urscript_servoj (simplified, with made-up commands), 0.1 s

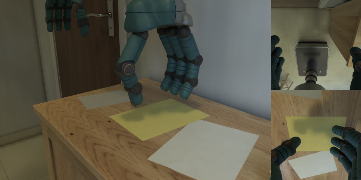R joints 11 50 -31 89 11 34 -36, 648 -555 70, 1 0 -100, 100 -5 1, 91, tips 0 -61 232, 37 58 234, 0 58 235, -37 59 235. L joints -34 52 -17 99 -8 39 119, 650 -60 187, 0 0 -100, 0 -100 0, 202, tips 0 120 232, 37 -117 234, 0 -117 234, -37 -117 234. Torso joints 190. Camera 252 -995 279, 57 75 -34, 80 -61 -2
right: servoj([0.1898, 0.8765, -0.5430, 1.5611, 0.1952, 0.5941, -0.6207])
right: rq_move(140)
right: set_thumb([0.000, -0.061, 0.232])
right: set_index([0.037, 0.058, 0.234])
right: set_middle([0.000, 0.058, 0.235])
right: set_ring([-0.037, 0.059, 0.235])
left: servoj([-0.5963, 0.9028, -0.3044, 1.7218, -0.1378, 0.6781, 2.0720])
left: rq_move(0)
left: set_thumb([0.000, 0.120, 0.232])
left: set_index([0.037, -0.117, 0.234])
left: set_middle([0.000, -0.117, 0.234])
left: set_ring([-0.037, -0.117, 0.234])
set_torso([0.190])

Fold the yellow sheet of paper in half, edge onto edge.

right: servoj([0.1907, 0.8745, -0.5415, 1.5647, 0.1953, 0.5884, -0.6234])
right: rq_move(139)
right: set_thumb([0.000, -0.062, 0.232])
right: set_index([0.037, 0.059, 0.234])
right: set_middle([0.000, 0.059, 0.235])
